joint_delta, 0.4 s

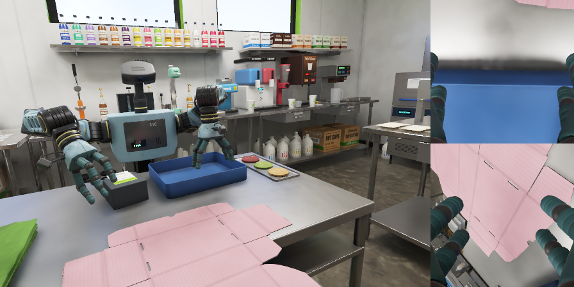R joints 116 40 -111 65 -62 54 -5, 694 -222 147, 56 36 -75, -70 -29 -66, 69, tips 19 -43 131, 19 43 131, -19 43 131, -19 -43 131. L joints 125 16 -123 61 -53 86 -53, 585 136 125, 8 0 -100, 4 -100 0, 112, tips 19 66 131, 19 -66 131, -19 -66 131, -19 66 131. Torso joints 569. Base. Camera 1343 -209 390, -88 41 -24, 43 90 -5

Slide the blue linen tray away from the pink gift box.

R405472583349572533210501t500500500i500500500m500500500r500500500 L501500500501500500500500 B500500500
